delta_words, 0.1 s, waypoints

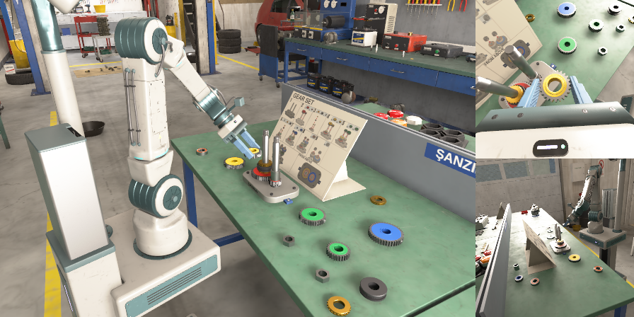R 38 466 1036, 66 71 -25, -35 0 -94, 54. Base. Camera 644, -1 43 90, 100 2 0

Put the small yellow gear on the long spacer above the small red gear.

R right 18 up 37 away 12 ccw 10 close 12
